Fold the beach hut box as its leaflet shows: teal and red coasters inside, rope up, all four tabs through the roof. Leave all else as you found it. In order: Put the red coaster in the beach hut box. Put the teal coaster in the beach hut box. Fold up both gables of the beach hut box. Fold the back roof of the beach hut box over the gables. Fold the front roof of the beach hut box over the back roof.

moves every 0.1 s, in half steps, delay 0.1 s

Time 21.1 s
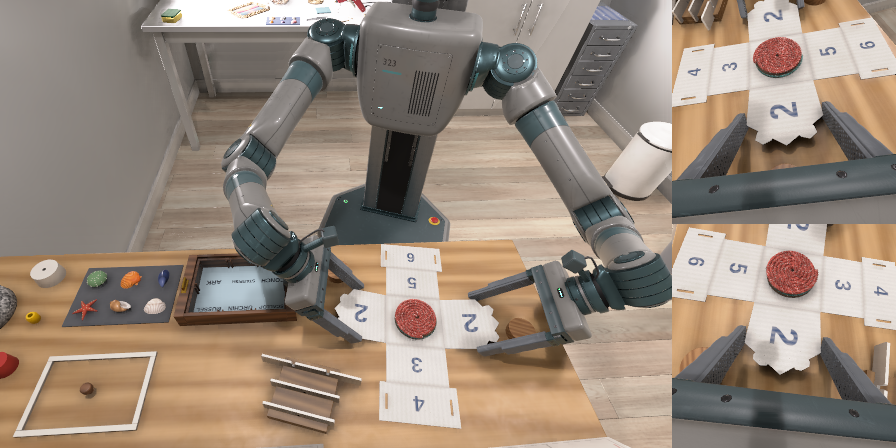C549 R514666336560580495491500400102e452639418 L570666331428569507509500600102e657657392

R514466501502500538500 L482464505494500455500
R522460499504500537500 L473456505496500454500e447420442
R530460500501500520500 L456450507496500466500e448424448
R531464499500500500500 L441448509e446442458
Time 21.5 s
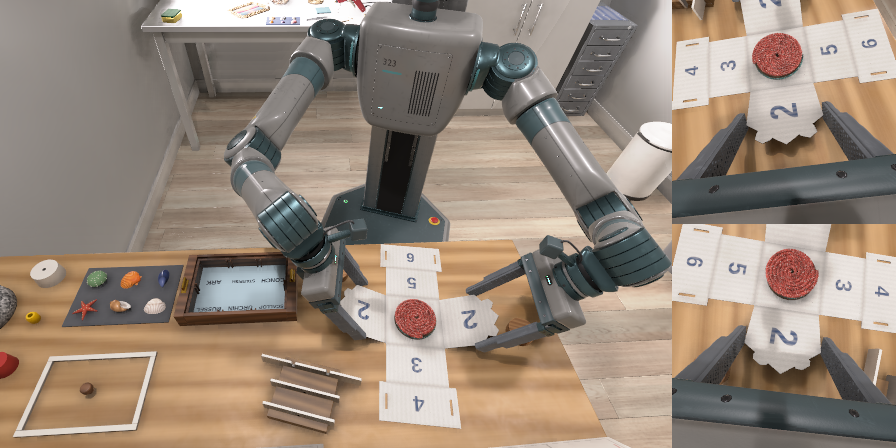C549 R516661336544590496491500400102e456631414 L568661331446584505509500600102e653649386

R531472499498500479500 L423456509499500498500e448468471
R531476499497500465500 L413470510501500511500
R536480499496500459500 L411490511502500517500
R542480498495500457500 L418506512503500519490
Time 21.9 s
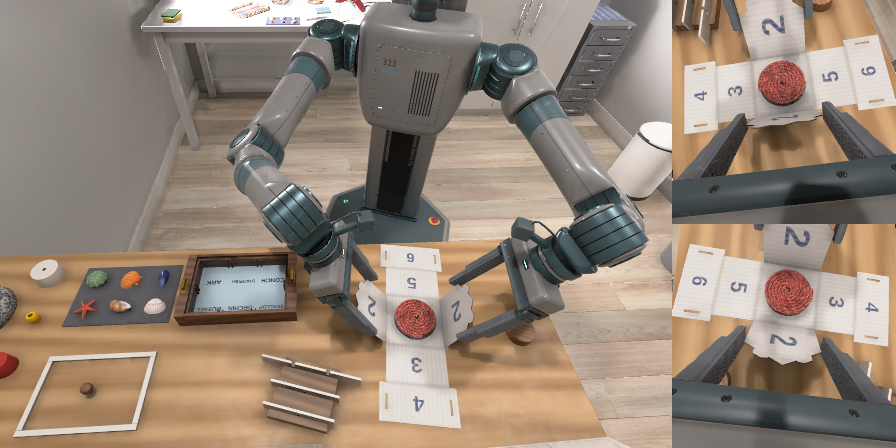C549 R520656336552585495491500400103e458629413 L557654332447585504509500600102e645641380

R555484498497500468500 L441512509
R568490496498500483500 L464510505
R575502496501500502500
R571514497502500517500
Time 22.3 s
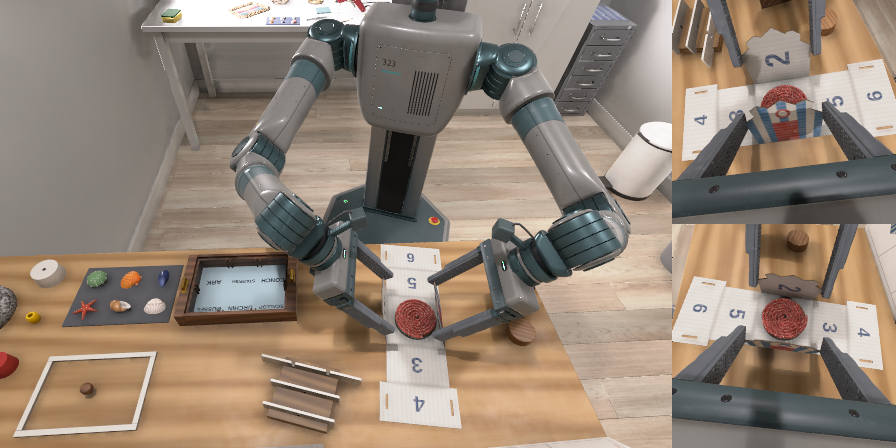C549 R529654335565576494491499400103e459634414 L548655333442581505509500600102e640644379

R551516498502500517500
hold
hold
hold
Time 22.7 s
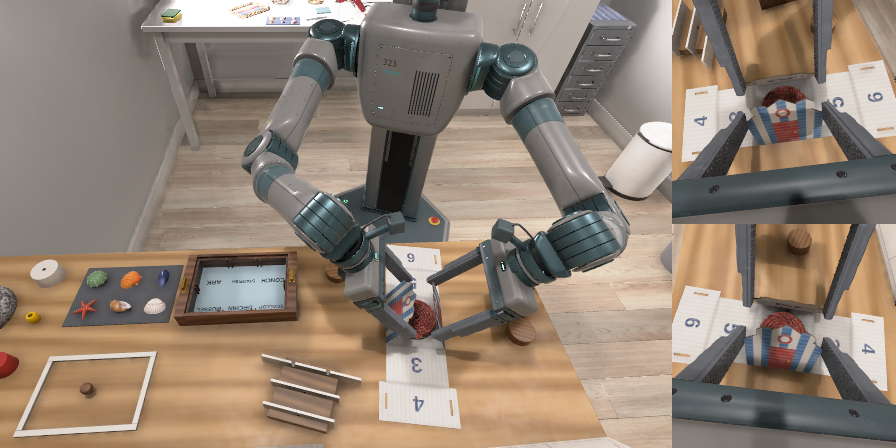C549 R537655334559581495492500400102e466631411 L548655333442581505509500600101e640644379

hold
hold
R499502503500500500526
hold
hold
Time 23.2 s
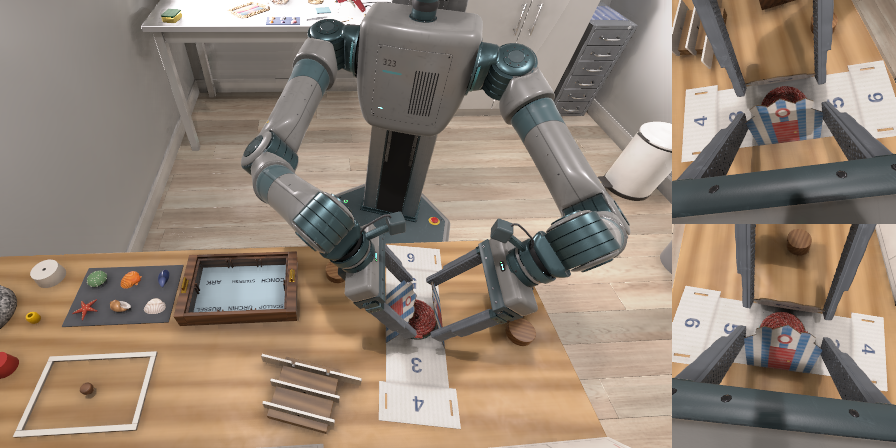C549 R537655334559581495492500400104e466631411 L547655333442581505509500600101e640644379

L497502504
R499492514499508498500
R499486537497520495500e460544523
R500478559497534490500
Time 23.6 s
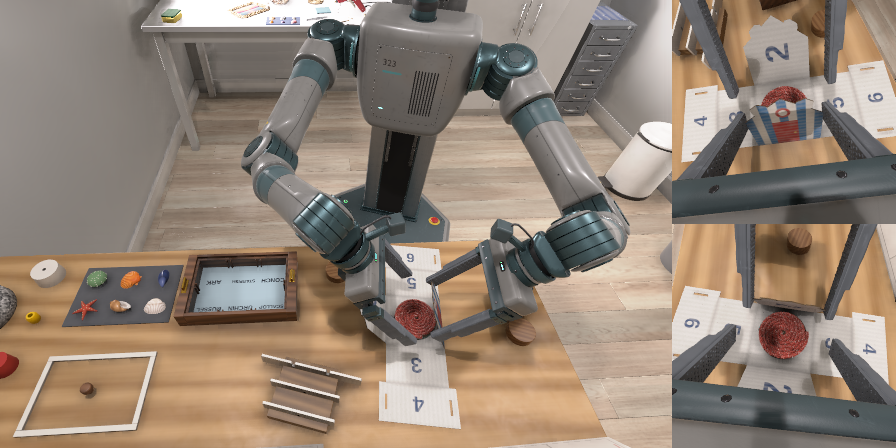C549 R537656335559581495491500400128e465632411 L547655333442581505509500600101e640644379

R500476572495540487500
R500474577497542486500
R498478578497542486500
R496482574497542486500
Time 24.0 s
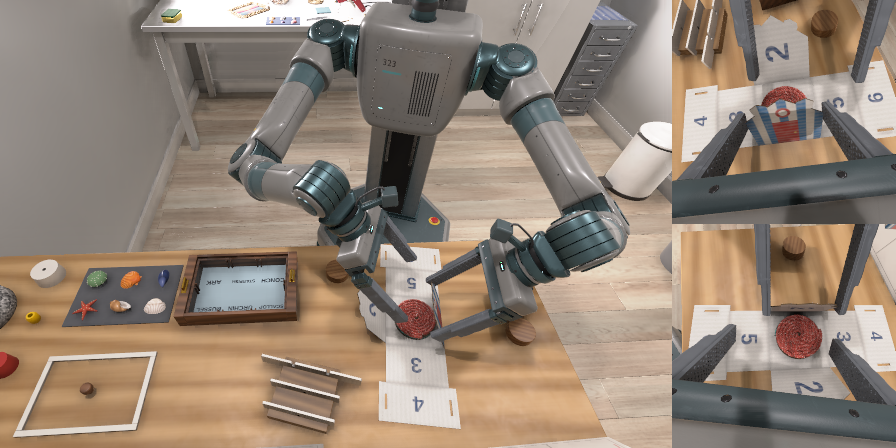C549 R537653344560577481471499404128e454642418 L547655333442581505509500600101e640644379

R494488571495542487500
R490496566493542488500
R489502565493542488500e467558549
R488508558493542488500
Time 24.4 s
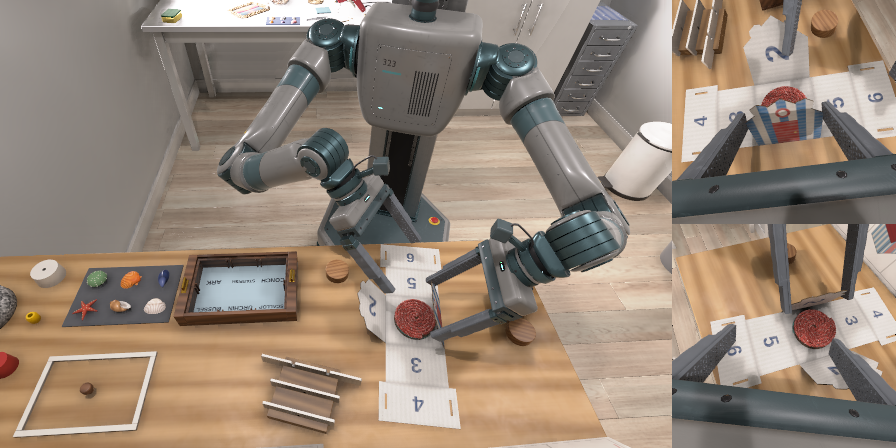C549 R536650356559572464449499414128e445651426 L547655333442581505509500600101e640645379

R489514551493540488500
R488524538493542490500
R489536522493542490500
R490550507492542493500
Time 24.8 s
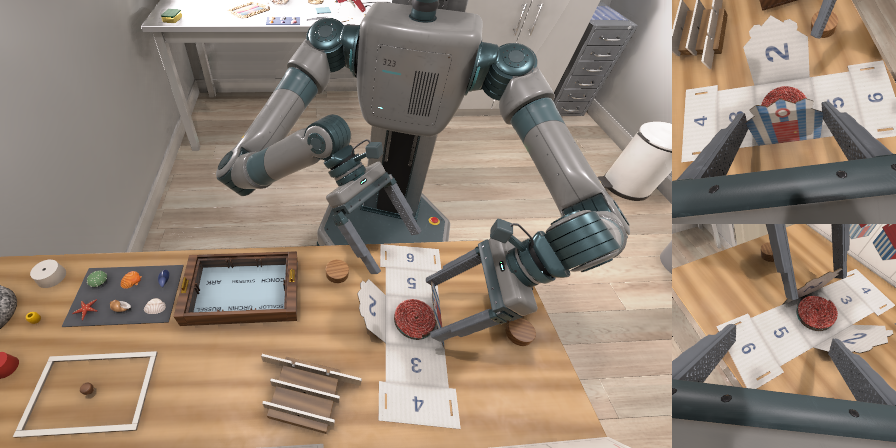C549 R534652363554567449432499427128e441660434 L547655333442581505509500600101e640644379

R490560494492544493500
R494552476493542495500
R500532453496538497500
R509514436497536499500
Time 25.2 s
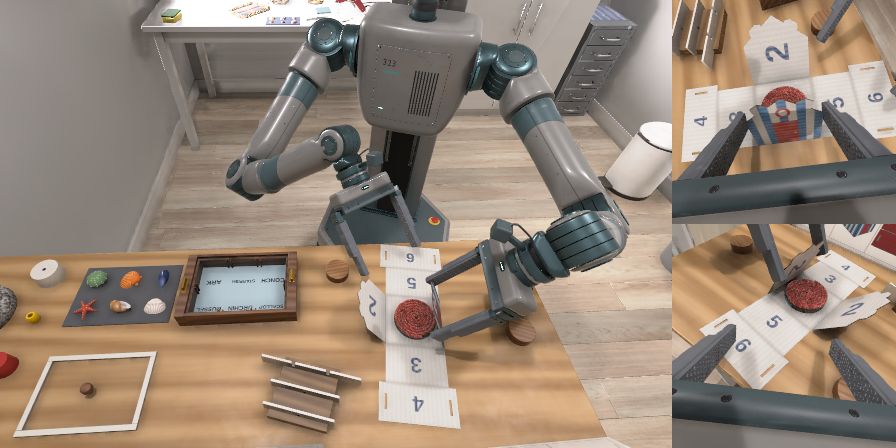C549 R532661363541562433415500448128e445671439 L547655333442581505509500600101e640644379

R514502429498534501500
R523500436500534500500
R532500449501532502500e575488454
R540502461503532501500e569474450
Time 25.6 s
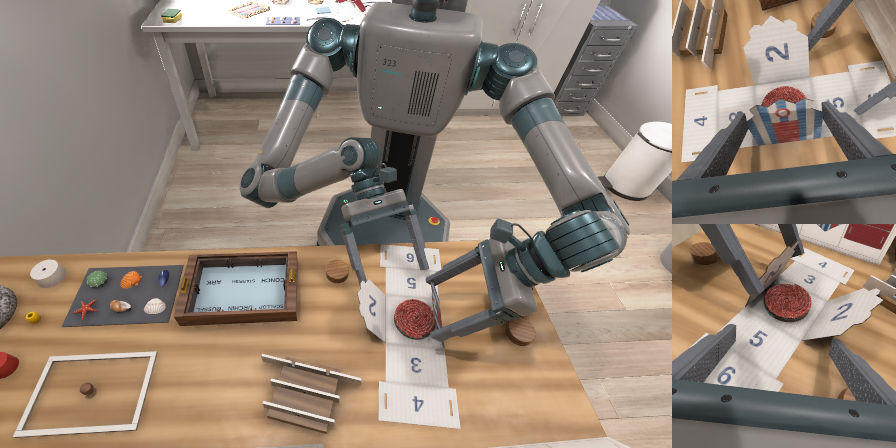C549 R534663353527562426406500466128e455672434 L547655333442581505509500600101e640644379

R545502469503532501500e561460448
R537502467503534501500e552452448
R523504458501534502500e548446450
R510506450503536501500e538442453
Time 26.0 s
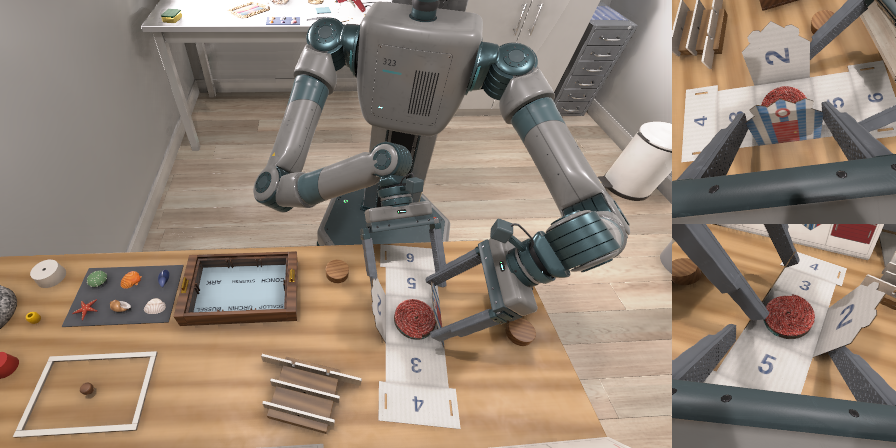C549 R541664346513563423401500483128e466667425 L547655333442581505509500600101e640644379

R500508444503536501500e536440456
R495508448502532499500e528444463
R495508457500522500500e518456475
R495506473500512500500e508470485
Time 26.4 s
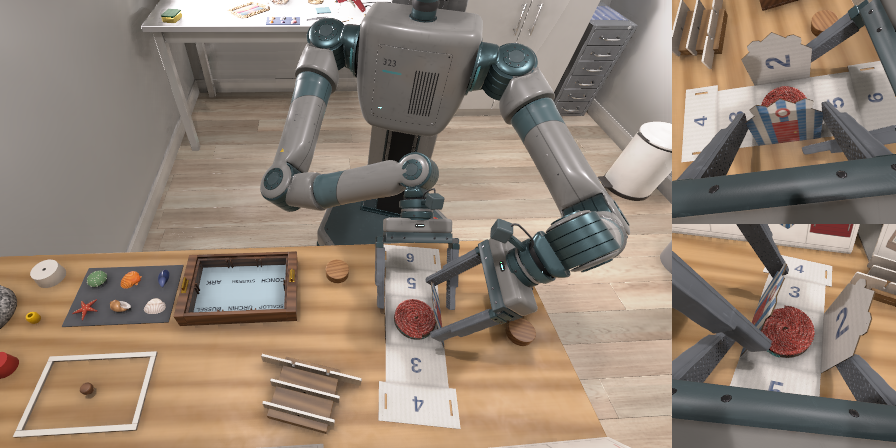C549 R542666339499564423400500501128e472657418 L547655333442581505509500600101e640644379

R497502486
hold
hold
R499498503500500500481
